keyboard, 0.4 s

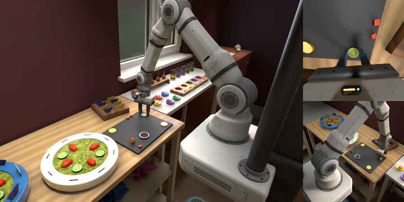R -27 580 971, 0 100 -1, -89 1 45, 37. Base. Camera 1406, 1 45 89, 100 -3 0

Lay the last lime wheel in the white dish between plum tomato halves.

> a12 r32 s14 q3 x1
